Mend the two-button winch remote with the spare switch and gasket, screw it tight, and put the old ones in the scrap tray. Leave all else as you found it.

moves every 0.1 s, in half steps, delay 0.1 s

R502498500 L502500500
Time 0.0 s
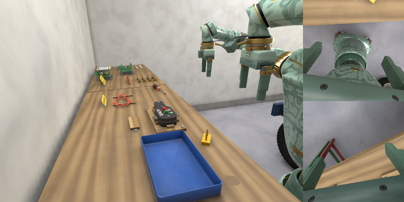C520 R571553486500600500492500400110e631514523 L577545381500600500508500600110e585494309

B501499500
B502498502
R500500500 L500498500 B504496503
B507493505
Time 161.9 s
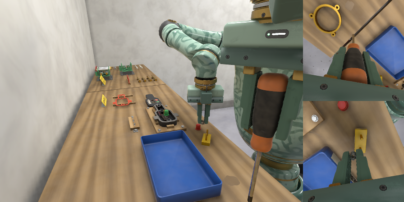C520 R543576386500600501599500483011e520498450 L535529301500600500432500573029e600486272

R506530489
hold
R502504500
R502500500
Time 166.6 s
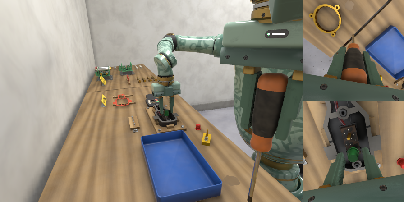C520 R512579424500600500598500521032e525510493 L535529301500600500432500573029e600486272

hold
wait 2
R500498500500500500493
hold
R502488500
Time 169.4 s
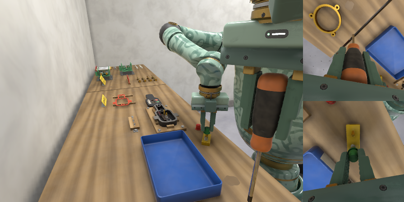C520 R544579384500600500598500482017e520500447 L535529301500600500432500573029e600486272

R500510500
R500510500
R500510500
R502510500
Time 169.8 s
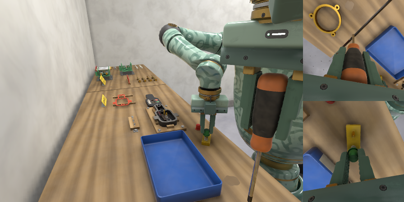C520 R543582384500600500598500482017e520501447 L535529301500600500432500573029e600486272

R502508502
hold
hold
R500498500500500500511
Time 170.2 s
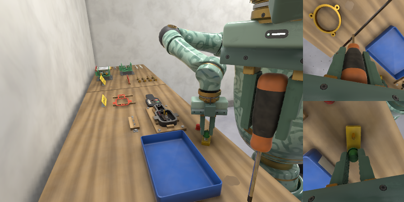C520 R543583384500600500598500482017e519502447 L535529301500600500432500573029e600486272

hold
hold
R502488500
R502470500
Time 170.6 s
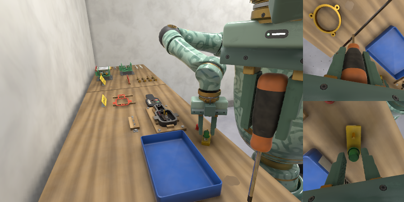C520 R543582384500600500598500482028e520501447 L535529301500600500432500573029e600486272

R489458516500496500500
R467454540500488500500
R450460563500482500500
R440472576500478500500
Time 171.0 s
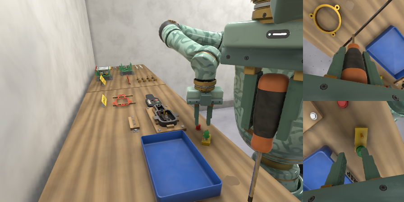C520 R537573392500600500599500489028e520497458 L535529301500600500432500573029e600486272

R437482579500478500500
R437488579500478500500
R435492579500476500500
R435498581500476500500
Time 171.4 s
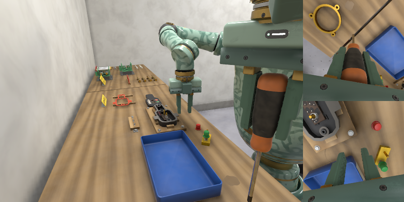C520 R524570408500600499600500506028e521499479 L535529301500600500432500573029e600486272

R437508577502478500500
R443522570502480500500
R460538549500486500500
R481554523
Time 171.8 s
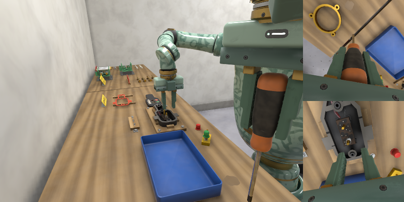C520 R512575423501600500598499520028e525506493 L535529301500600500432500573029e600486272

R497552505502498502500
R502540498
R502522498
R500508500
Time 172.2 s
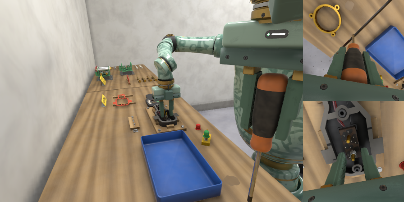C520 R512583424500600500598500521028e524512492 L535529301500600500432500573029e600486272

hold
hold
R502498500500500500481
hold
hold
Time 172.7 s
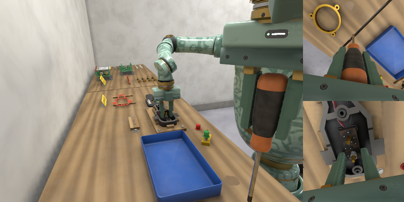C520 R512584424500600500598500521011e524512492 L535529301500600500432500573029e600486272

R500496500498500500497
R500482500
R502464500500500500500
R502450500
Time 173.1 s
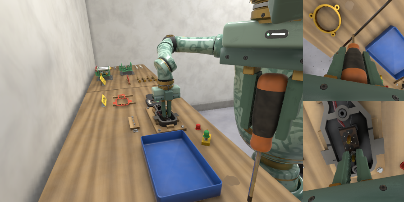C520 R512581424500600500598500521011e525510493 L535529301500600500432500573029e600486272

R507444497
R527450477500508500500
R552464455502518500500
R569480440502522498500
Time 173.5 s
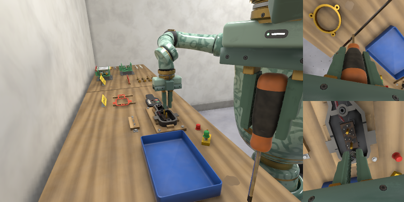C520 R515571420500600500599501517011e524502489 L535529301500600500432500573029e600486272

R575492433500524498500
R577504430500526500500
R579510430500526500500
R579516432500524500500
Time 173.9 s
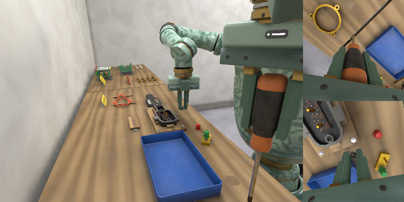C520 R531570406499600501600501499011e521496472 L535529301500600500432500573029e600486272

R574520435498524500500
R560528447498520500500
R542530462498514498500e498520440
R522524480
